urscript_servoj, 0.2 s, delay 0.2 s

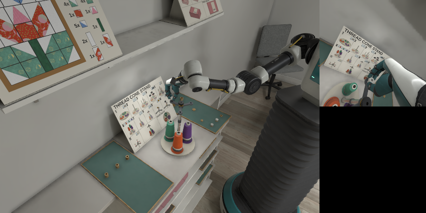R joints 60 -3 48 -36 -93 63, 654 -299 313, 0 -1 -100, 37 -93 0, 10, tips 15 33 123, 23 57 125, 6 59 125, -11 43 56, -22 42 51. Torso joints 458. Base. Camera 1026 529 941, -28 -75 -61, -94 34 1
servoj([1.0463, -0.0510, 0.8378, -0.6364, -1.6212, 1.1075])
rq_move(228)
set_thumb([0.015, 0.033, 0.123])
set_index([0.023, 0.057, 0.125])
set_middle([0.006, 0.059, 0.125])
set_ring([-0.011, 0.043, 0.056])
set_little([-0.022, 0.042, 0.051])
set_torso([0.458])
set_base([0.000, 0.000, 0.0000])

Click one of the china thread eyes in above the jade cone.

servoj([1.0398, -0.0520, 0.8327, -0.6371, -1.6122, 1.1148])
rq_move(255)
set_thumb([0.015, 0.040, 0.121])
set_index([0.023, 0.054, 0.124])
set_middle([0.006, 0.054, 0.123])
set_ring([-0.011, 0.043, 0.055])
set_little([-0.022, 0.041, 0.051])
set_base([0.000, 0.000, 0.0001])
